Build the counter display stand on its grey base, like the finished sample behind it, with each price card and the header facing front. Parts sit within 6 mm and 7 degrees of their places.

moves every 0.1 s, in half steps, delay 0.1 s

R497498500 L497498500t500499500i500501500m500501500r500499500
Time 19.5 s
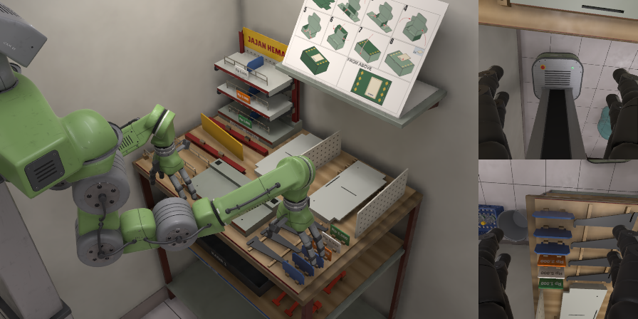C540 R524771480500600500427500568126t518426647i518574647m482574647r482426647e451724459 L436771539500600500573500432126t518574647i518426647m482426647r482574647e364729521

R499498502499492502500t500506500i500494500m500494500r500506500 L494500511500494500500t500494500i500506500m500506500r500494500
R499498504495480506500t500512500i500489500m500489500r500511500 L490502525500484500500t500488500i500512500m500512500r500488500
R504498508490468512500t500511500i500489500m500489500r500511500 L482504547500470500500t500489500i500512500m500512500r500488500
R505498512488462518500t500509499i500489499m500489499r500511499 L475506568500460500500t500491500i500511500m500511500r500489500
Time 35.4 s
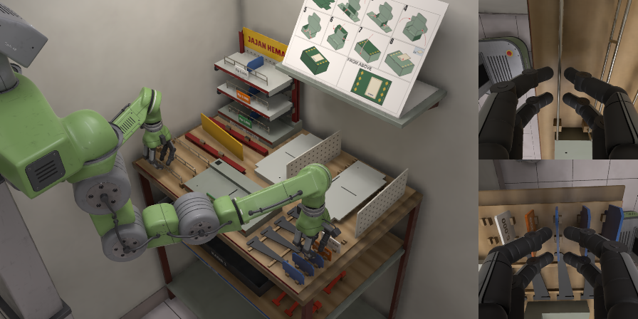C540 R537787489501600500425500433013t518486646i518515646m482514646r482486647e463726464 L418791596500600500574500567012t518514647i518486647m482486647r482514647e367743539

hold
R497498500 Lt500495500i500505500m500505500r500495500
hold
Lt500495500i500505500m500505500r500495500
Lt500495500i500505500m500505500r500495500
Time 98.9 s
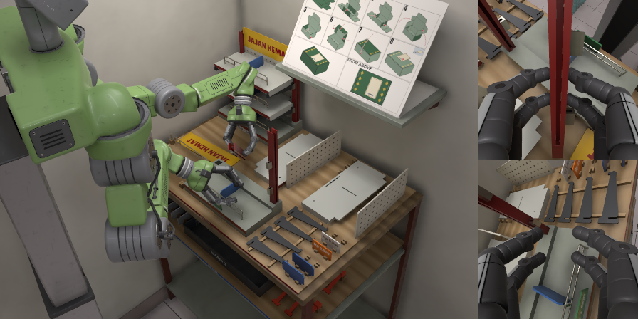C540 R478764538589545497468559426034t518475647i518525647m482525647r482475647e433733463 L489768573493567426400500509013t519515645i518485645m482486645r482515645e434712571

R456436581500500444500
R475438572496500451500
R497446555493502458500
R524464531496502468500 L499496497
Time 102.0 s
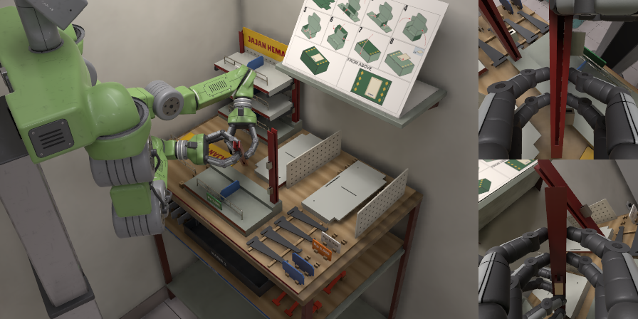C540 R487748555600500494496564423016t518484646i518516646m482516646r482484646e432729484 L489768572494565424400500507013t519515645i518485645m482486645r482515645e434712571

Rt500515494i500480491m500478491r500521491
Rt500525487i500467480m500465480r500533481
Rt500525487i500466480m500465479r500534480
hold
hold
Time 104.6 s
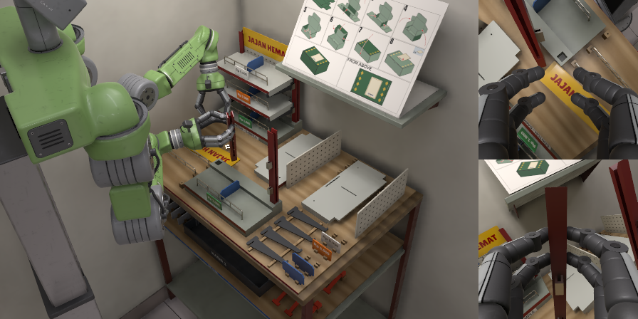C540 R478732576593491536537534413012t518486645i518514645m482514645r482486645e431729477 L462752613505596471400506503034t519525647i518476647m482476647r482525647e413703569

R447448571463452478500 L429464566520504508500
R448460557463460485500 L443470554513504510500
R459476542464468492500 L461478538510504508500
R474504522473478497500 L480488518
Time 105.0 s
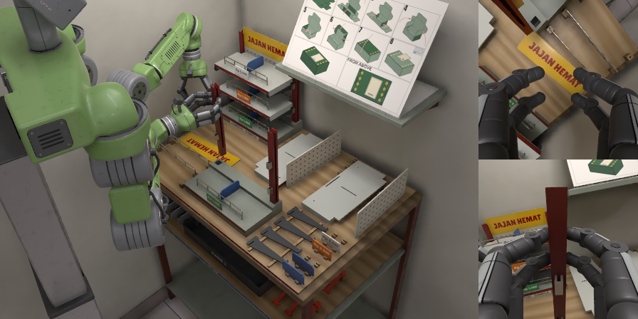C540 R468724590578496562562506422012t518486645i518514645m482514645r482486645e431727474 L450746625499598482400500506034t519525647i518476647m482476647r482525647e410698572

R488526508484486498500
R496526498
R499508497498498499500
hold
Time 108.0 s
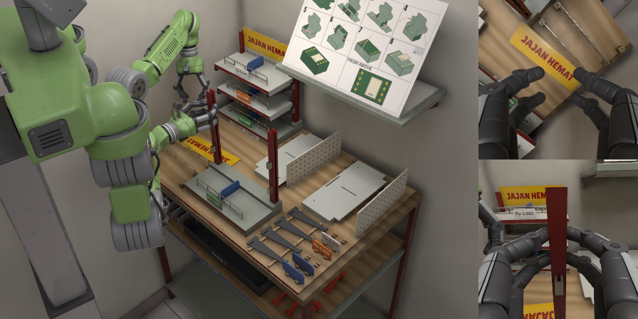C540 R467739592574500567567500426012t518486645i518514645m482514645r482486645e432729474 L449746626498598483400500506034t519525647i518476647m482476647r482525647e410698572

hold
hold
R500504496
Rt500518492i500474487m500473487r500526487
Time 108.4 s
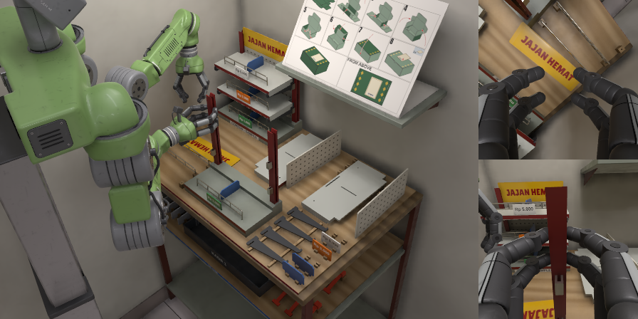C540 R467740592574500567567500426013t518486645i518514645m482514646r482486645e431729474 L449746626498598483400500506034t519525647i518476647m482476647r482525647e410698572

R500504496t500506498i500490497m500490497r500510497
R498504495t500499500i500501500m500501500r500499500
Rt500499500
Rt500499499i500501499m500501499r500499499
Rt500498499i500501499m500501499r500499499
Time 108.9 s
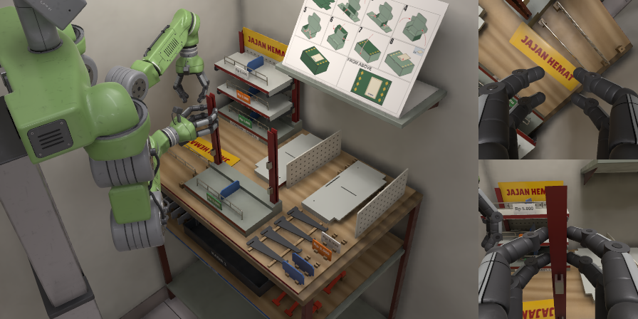C540 R466740591574500567567500426017t518483646i518516646m482517646r482483646e431730474 L449746626498598483400500506034t519525647i518476647m482476647r482525647e410698572

Rt500494500i500506500m500506500r500495500
Rt500492501i500509501m500509501r500492501
R496498494t500494501i500507501m500507501
R483498482
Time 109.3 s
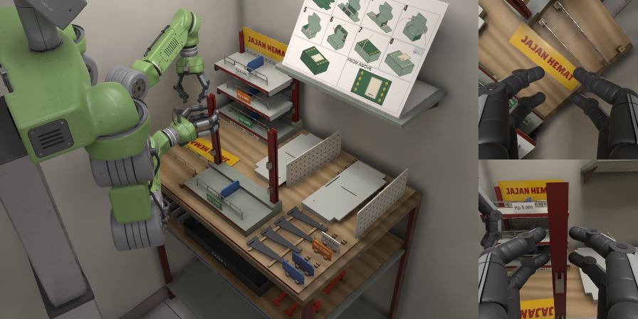C540 R466741591574500567567500426031t518476646i518524646m482524646r482477646e431730473 L449746626498598482400500506034t519525647i518476647m482476647r482525647e410698572

R469498465500502500500
R465502444498514504500
R471508428495528511500
R498520415493544517500
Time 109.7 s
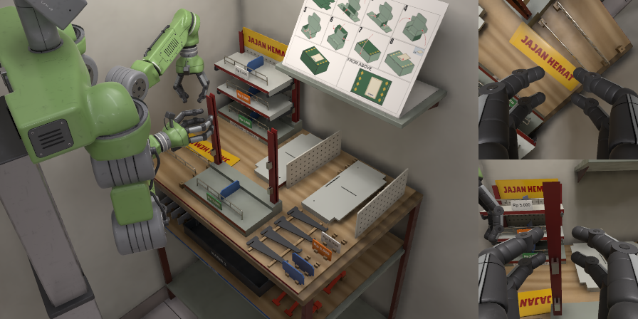C540 R460742579582505557557501418033t518475646i518524646m482524646r482475646e430730469 L449746626498598482400500506034t519525647i518476647m482476647r482525647e410698572

R527530407491552522500
R549538408490556528500
R558540412492556536500
R561542415495554539500
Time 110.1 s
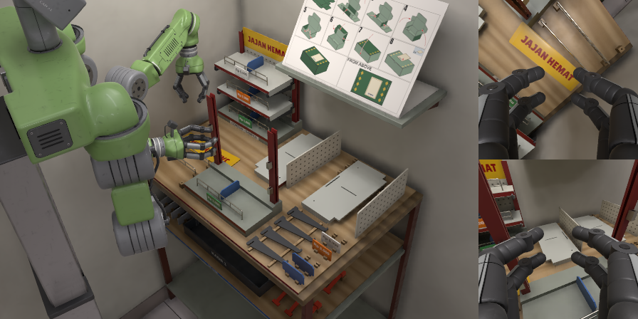C540 R471751560594527523522504403033t518475646i518524646m482525646r482475646e430728470 L449746626498598482400500506034t519525647i518476647m482476647r482525647e410698572

R560540417497552540500
R560542419498552542500
R561542419500550543500
R563544420503548545500
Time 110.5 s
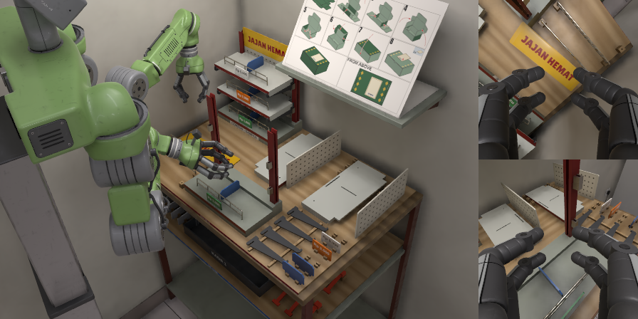C540 R483761543584554491487504401033t518475646i518524646m482525646r482475646e434726471 L449746626499598483400500506034t519525647i518476647m482476647r482525647e410698572

R563544420507546546500
R564542418511544546500
R564544414513542547500
R563546409518540546500
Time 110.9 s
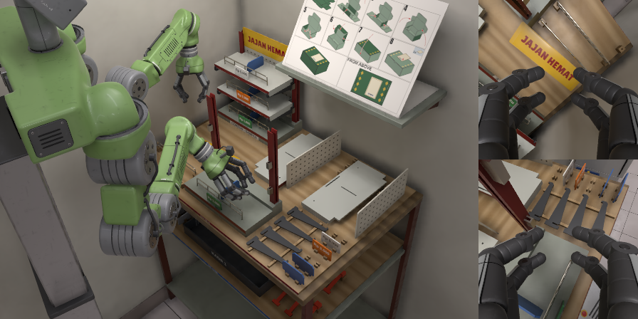C540 R494770528560576476459503409033t518475646i518524646m482524646r482475646e440726467 L449746626499598482400500506034t519525647i518476647m482476647r482525647e410698572

R565546406522538546500
R562548398525534545500
R560546393529530545500
R551548391532524543500
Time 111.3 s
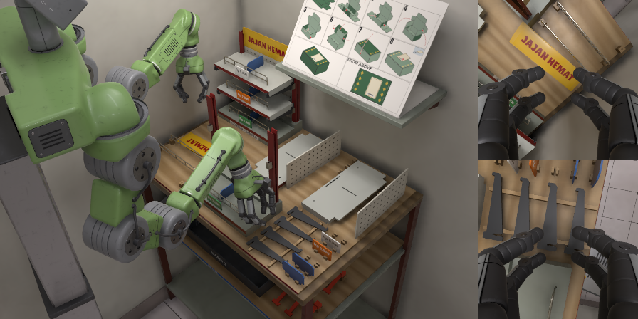C540 R506780508525595480437500422033t518475646i518524646m482524646r482475646e444729458 L449746626499598482400500506034t519525647i518476647m482476647r482525647e410698572

R544550399535520541500
R526556426529516529500
R513554458518512518500
R505536483508506508500
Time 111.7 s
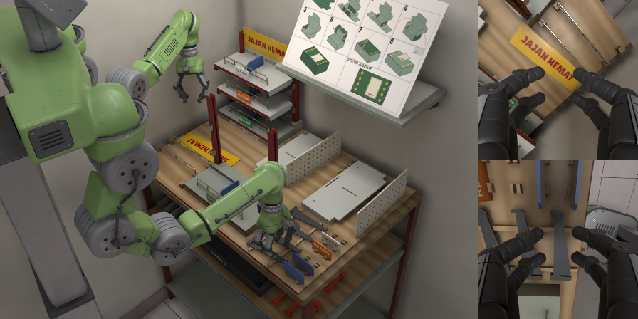C540 R512793492500600499428500430033t518475646i518524646m482524646r482475646e445732453 L449745626498598483400500506034t519525647i518476647m482476647r482525647e410698572

hold
hold
R496498498500500500500
hold
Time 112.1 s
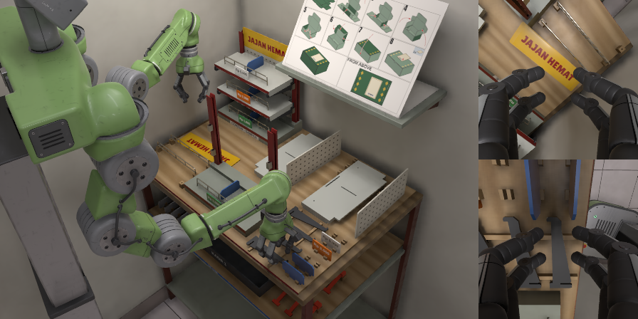C540 R512793492500600500428500431033t518475646i518524646m482524646r482475646e446732453 L449746626498598483400500506034t519525647i518476647m482476647r482525647e410698572

R499502497
R501512498
R501522498
R501526498
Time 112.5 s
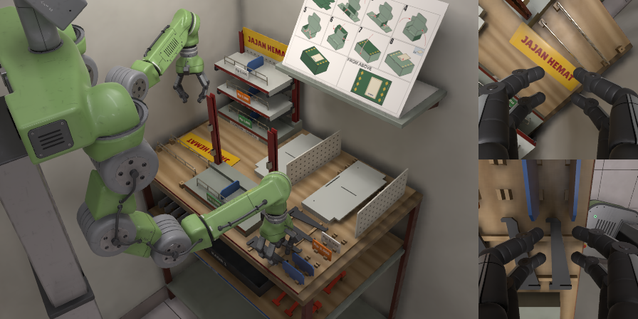C540 R512797492500600500428500431033t518475646i518524646m482524646r482475646e446733453 L449746626498598483400500506034t519525647i518476647m482476647r482525647e410698572

R501524498
R499516497
hold
hold
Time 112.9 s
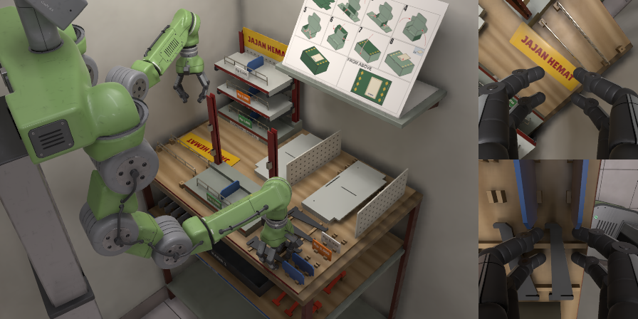C540 R512799492500600500428500431033t518475646i518524646m482525646r482475646e446734453 L449746626498598483400500506034t519525647i518476647m482476647r482525647e410698572

hold
Rt500505500i500495500m500495500r500505500
Rt500510500i500490500m500489500r500510500
Rt500511500i500489500m500488500r500511500
Rt500502500i500498500m500498500r500502500
Rt500507497i500489496m500488495r500511496
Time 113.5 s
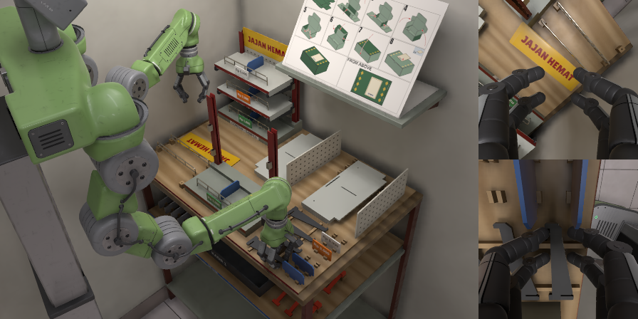C540 R512799492500600500428500431015t518485646i518515646m482517647r482483647e446734453 L449746626498598483400500506034t519525647i518476647m482476647r482525647e410698572

Rt500516492i500477488m500475487r500525488
Rt500525487i500466480m500464479r500536479
Rt500522488i500470482
R498492499r500534480
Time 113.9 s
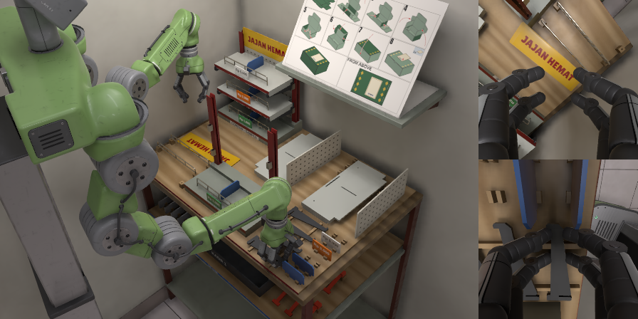C540 R512799492500600500428500431008t518488645i518511644m482515645r482485645e446734453 L449746626498598483400500506034t519525647i518476647m482476647r482525647e410698572

R498480499
R499478497
hold
R499496497
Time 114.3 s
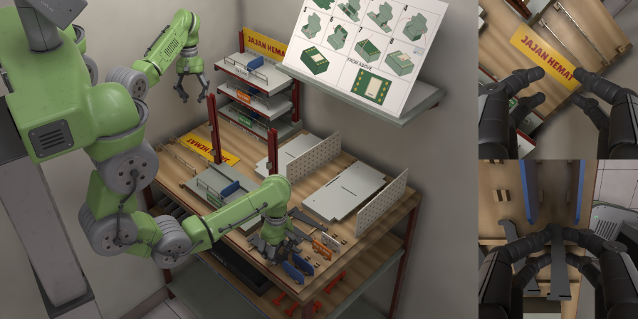C540 R512796492500600500428500431008t518488644i518511644m482515645r482485645e446733453 L449746626498598483400500506034t519525647i518476647m482476647r482525647e410698572

hold
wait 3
R500500500
hold
hold
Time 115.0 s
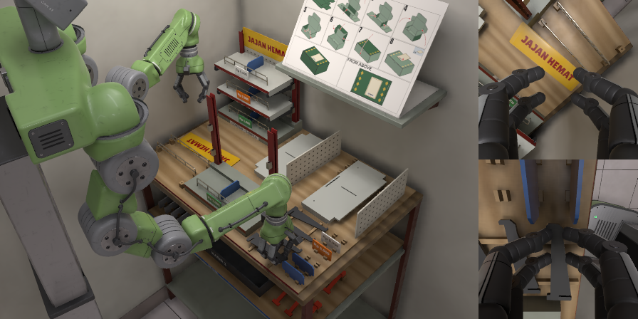C540 R512796493500600500428500431008t518488644i518511644m482515645r482485645e446733453 L449746626498598483400500506034t519525647i518476647m482476647r482525647e410698572

hold
R492466503499500491500 L516502492500496504500t500495500i500505500m500505500r500494500
R484434513498498480500e487496495 L539508484498492510500r500490500e529488508
R472418536500498463500e452496476 L565514468491486516500t500495500i500505500m500505500r500495500
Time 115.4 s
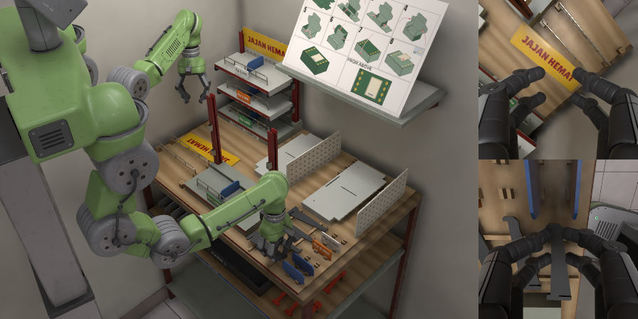C540 R511788495510600498429506430008t518488644i518511644m482515645r482485645e443733452 L454747624494598481400495503026t519521647i518479647m482479647r482519647e413697572

R462422556504498450500e444496464 L583520456488480519500t500495500i500505500m500505500r500494500
R456426570508500443500 L595524448488480514500t500495500i500505500m500505500
R456432579514500441500 L597524443490486509500t500496499i500506498m500506498r500493498
R458438586518498440500 L588518428494490504500t500489496i500517494m500517494r500482493
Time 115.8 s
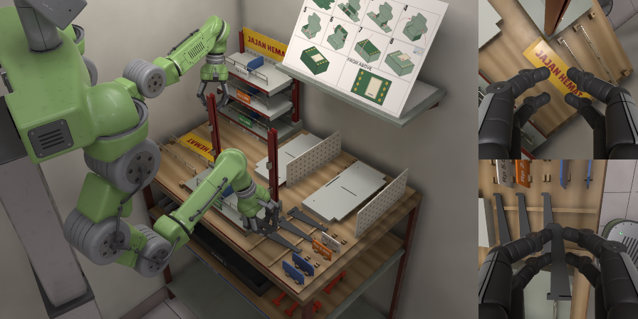C540 R504774508544590503436534431008t518488644i518511644m482515645r482485645e433733444 L471751615487595472401485493016t519516647i518484646m482484646r482515647e426696576

R458446591520498441500 L575512412494492504500t500497499i500503499m500504499r500496499e537508472
R458458595524500443500e505510498 L561508400494492504500t500494498i500508497m500509497r500492497e529506462
R461472601524502443500e508504506 L554504395494492504500t500505502i500492503m500493503r500509503e525504461
R472482610523500445500e509500521 L549504392492492508500e525504461
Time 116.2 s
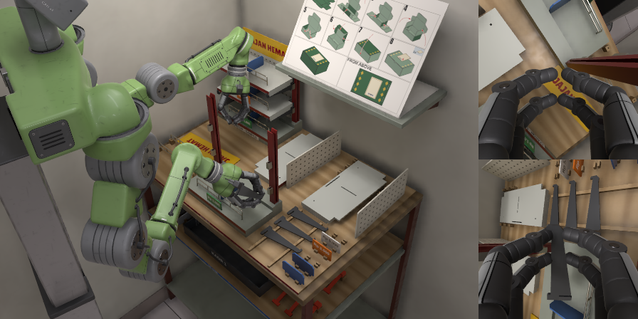C540 R497764531580558516461570440008t518488644i518512644m482515645r482485645e435734443 L487754592485593467403480487006t519512645i518490644m482490645r482509645e433697568

R486484613518500447500 L542508392490492509500t500505502i500493503e528506464
R499486592511500457500e504516558 L537514394489490511500e527512466
R504486562506498466500e501506535 L533522399490490513500e525514467
R504490528502498479500e499494517 L520524420494492508500e516518472
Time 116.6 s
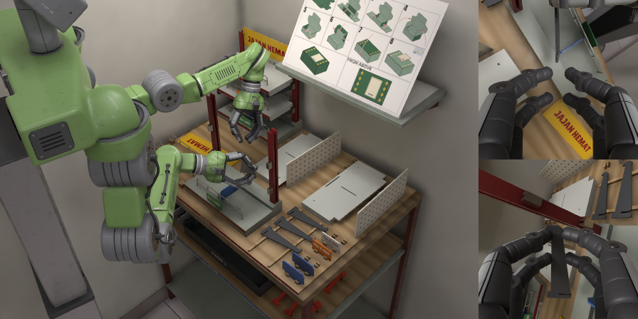C540 R497761548593531520484582445008t518488644i518512644m482515645r482485645e436736457 L494757572479589460406470483014t519515646i518485646m482486647r482515646e438699561

R500496506e501494509 L506530440496496505500e502524479
L497520466e498518488
hold
hold
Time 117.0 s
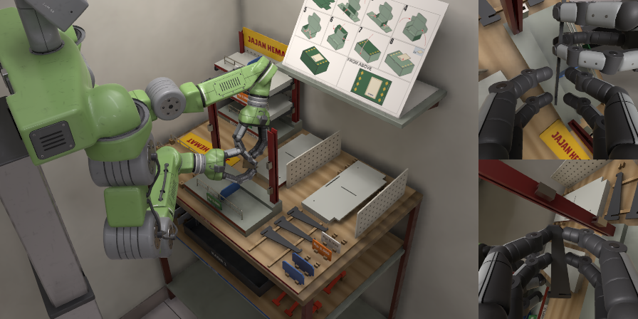C540 R497760548593530520485582445008t518488644i518512644m482515645r482485645e436736459 L494761565478589459407469482014t519515646i518485646m482486647r482515646e438702558

hold
hold
hold
L498500499
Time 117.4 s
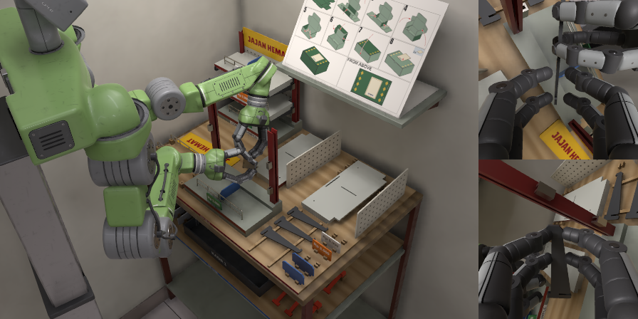C540 R497760548593530520485582445008t518488644i518512644m482515645r482485645e436736459 L495761566478589459407469482014t519515646i518485646m482486647r482515646e438702558

hold
R499498497
hold
Ri500471484
hold
L497504497501500498500
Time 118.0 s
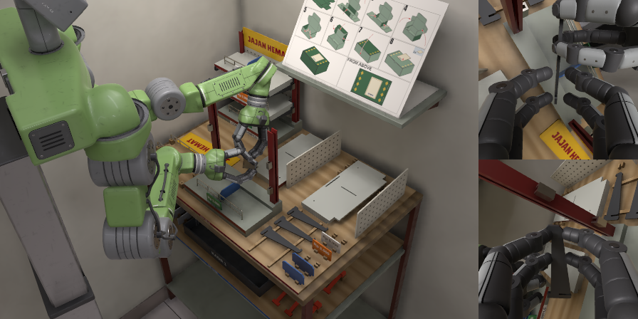C540 R497760548593530520485582445008t518488644i518512644m482515645r482485645e436736459 L494761566479589459407469482014t519515646i518485646m482486647r482515646e438702558

L495516491500502496500
L492524488500504496500
L492526488499506497500
L496518490499504497500
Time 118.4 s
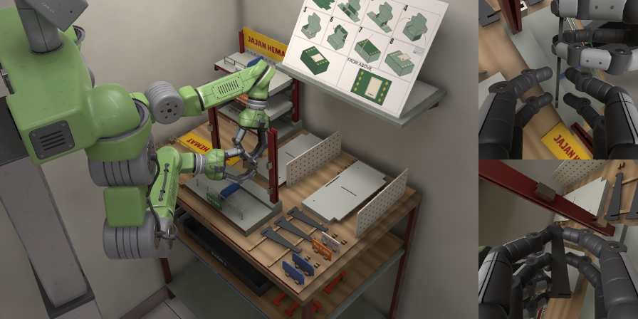C540 R497760548593530520485582445008t518488644i518512644m482515645r482485645e436736459 L494765565480589459406471484014t519515646i518485646m482486647r482515646e437706557

L496510494
L497502497
hold
hold
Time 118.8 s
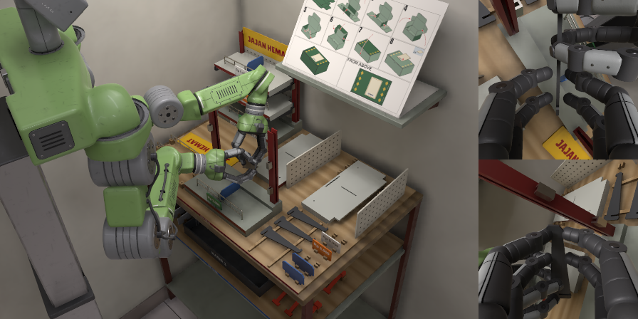C540 R497760548593530520485582445008t518488644i518512644m482515645r482485645e436736459 L493767564480589459405472485014t519515646i518485646m482486647r482515646e436708556

Lt500495500i500504500m500505500r500496500
hold
Lt500495500i500505500m500505500r500496500
Lt500495500i500505500m500505500r500496500
Lt500495500i500505500m500505500r500496500
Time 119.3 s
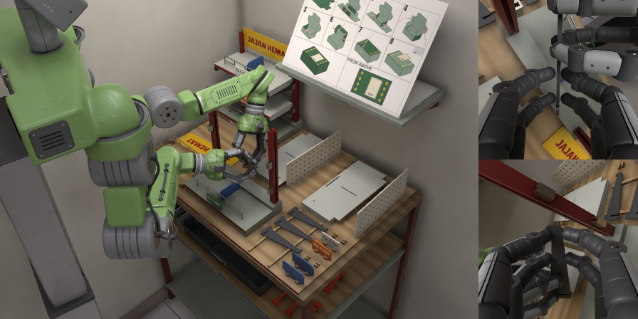C540 R497760548593530520485582445008t518488644i518512644m482515645r482485645e436736459 L493767564480589459405472485002t519509647i518491647m482491647r482510646e436708556

Lt500498500i500505500m500505500r500496500
Lt500501500i500500499m500500499r500495501
Lt500493497i500509496m500509496r500492497
Lt500483491i500522488m500523487r500479488
Lt500474485i500534478m500535477r500468477
Lt500474484i500536476m500537475r500466476
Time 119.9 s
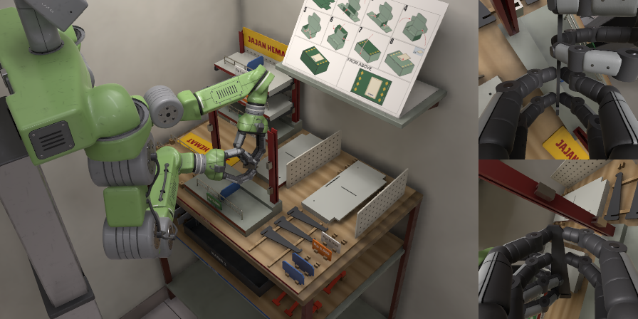C540 R497760548593530520485582445008t518488644i518512644m482515645r482485645e436736459 L493767564480589459405472485000t519507646i518493646m482493646r482507646e436708556

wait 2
Rt501511495i500484493m500481492r500519492
R496498498t500501500i500499500m500499500r500501500
Rt500499500i500501500m500501500r500499500
Rt500499500i500501500m500501500r500499500
Rt500498499i500501499m500501499r500499499
Rt500498500i500502500m500502500r500498500
Rt500493500i500507500m500505500r500495500
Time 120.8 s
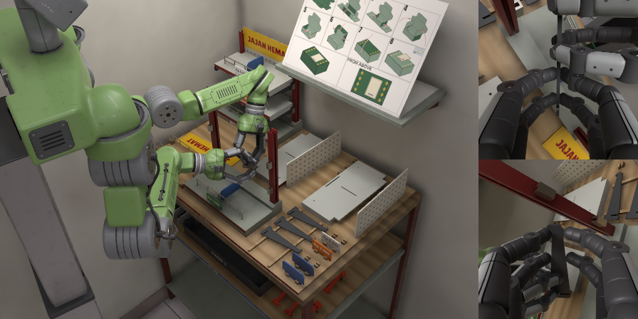C540 R497760548593530520485582445014t518485645i518515645m482518646r482482645e436736459 L493767564480589459405472485000t519506646i518493646m482493646r482507646e436708556

R495498496t501491502i500508502m500506501r500494501
R479494493m500504501r500496501
R462488488t500497501
R451484482500500506500m500501500
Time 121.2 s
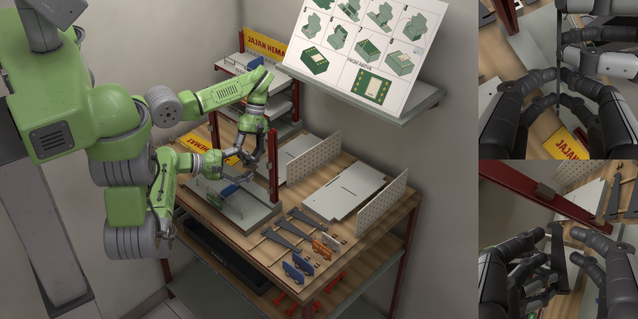C540 R493759547593530520485582445030t518476646i518522647m482523646r482477646e435735458 L493767564480589459405472485000t519506646i518493646m482493646r482507646e436708556

R451490471496500516500i500501500
R471504455493500527500
R497524438490500539500
R529538425489500547500
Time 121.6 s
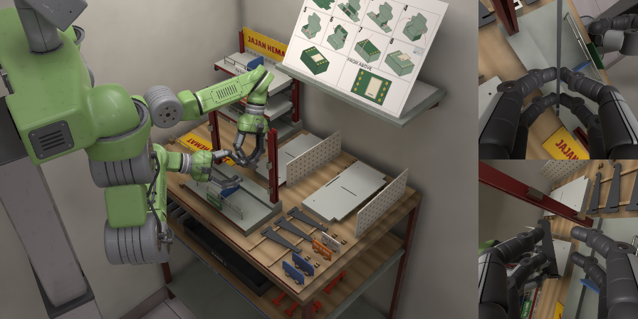C540 R487761539586547519471576442030t518477646i518523647m482523646r482477647e435734450 L493767564480589459405472485000t519506646i518493646m482493646r482507646e436708556

R551546419488500551500
R564546423489502554500r500499500
R568542429489502554500 L498496499503502499500
R572540437489500554500 L490488498509512489500
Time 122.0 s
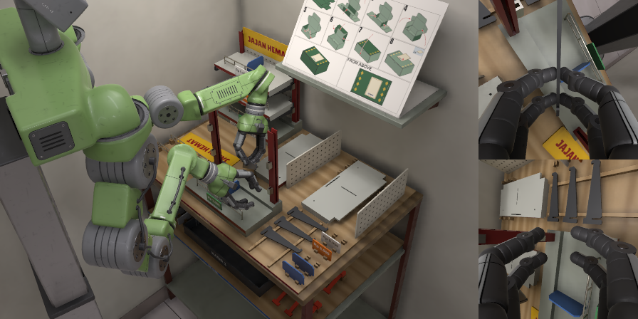C540 R500772521558580512443551436031t518477646i518523647m482523646r482476647e434732443 L493767564480590460405473486000t519506646i518493646m482493646r482507646e436708556

R575542438489500554500 L481480499515524478500
R581540436489498554500 L467474497521536476500
R581542434489498554500 L456472501526544478500
R575542440488498551500e547492537 L446476506527550483500e434488460
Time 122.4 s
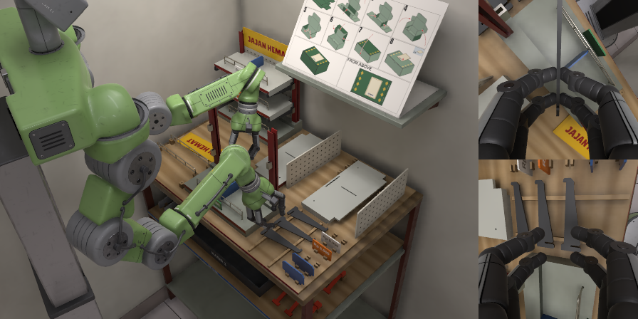C540 R516782509523597506430521432031t518477646i518523647m482523646r482476647e441730453 L487762565488597480401490509000t519506646i518493646m482493646r482507646e425709549

R563548448487498547500 L439482512527554487500
R542552467489498537500 L429488520525558493500e429504466
R522550483493498523500e555490525 L420494525523558497500e428522470
R503534493496500509500e523492512 L413494531519556501500e430526475
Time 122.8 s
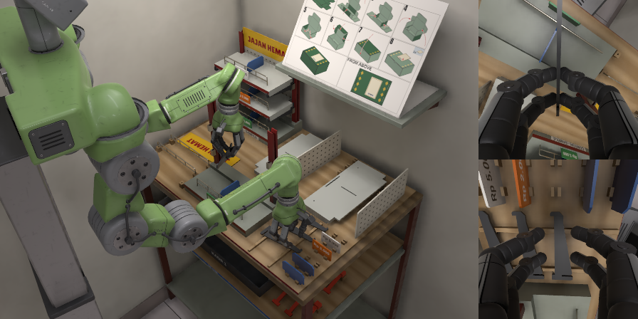C540 R524793502500600500428500430031t518477646i518523647m482523646r482476647e457728461 L472759570491600501411491546000t519506646i518493646m482493646r482507646e409711542

L412494535517554505500e437520478
L424494538512550507500e451514486
Re500502500 L440494540507544505500e466516493
L461504538498528490500
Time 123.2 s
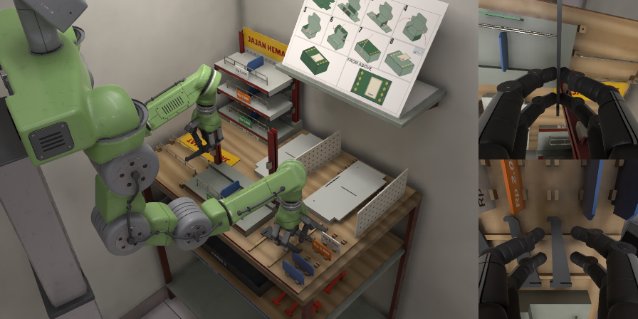C540 R523793502500600500428500431031t518477646i518523647m482523646r482476647e458727461 L458758578492599511432486572000t519506646i518493646m482493646r482507646e398714538

L476520531492514477500
L492534525492504477500
L501540520495500485500
R498498499 L504528510
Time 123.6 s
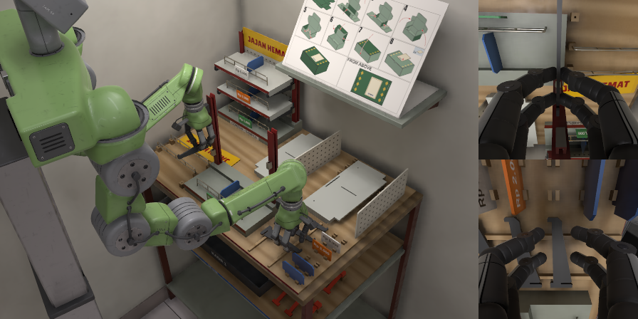C540 R523793502500600500428500431031t518477646i518523647m482523646r482476647e458727461 L457764583505600506433499574000t519506646i518493646m482493646r482507646e393722537

L501510503
L498498499501500498500
hold
hold
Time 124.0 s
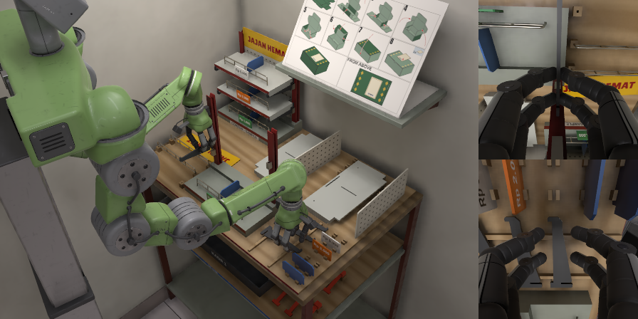C540 R523793502500600500428500431031t518477646i518523647m482523646r482476647e458727461 L458765583507600506433500574000t519506646i518493646m482493646r482507646e392723537

L499500497
hold
L500502500
L501504503499502502500
L503504503
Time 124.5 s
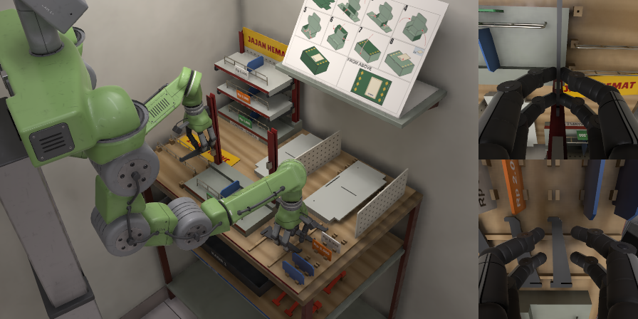C540 R523793502500600500428500431031t518477646i518523647m482523646r482476647e458727461 L458766583506600506433500574000t519506646i518493646m482493646r482507646e393723537

hold
Lm500535477r500466476
hold
hold
L498500499498500499500
